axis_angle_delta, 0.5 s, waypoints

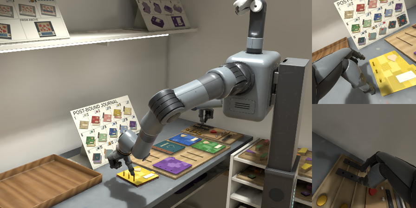R 442 -623 64, 0 -4 -100, -35 -94 4, 7, tips 17 30 124, 25 63 124, 6 44 75, -13 40 66. L 522 225 72, -8 -28 -96, -97 23 2, 64, tips 17 8 123, 29 -101 125, 6 -44 75, -13 -40 67. Base. Camera -268 1542 806, 42 -87 -27, -90 -44 3

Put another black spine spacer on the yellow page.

right position: 0.0 0.1 -3.6; rotation: 0.05 -0.12 -0.99 0.2; thumb: 0.0 0.1 0.0; index: 0.0 0.0 0.1; middle: 0.0 0.0 0.0; ring: 0.0 0.0 0.0
left position: 0.0 0.0 0.0; thumb: 0.0 0.0 0.1; index: 0.0 0.1 0.1; middle: 0.0 0.0 0.0; ring: 0.0 0.0 0.0
base: 0.0 0.0 0.0
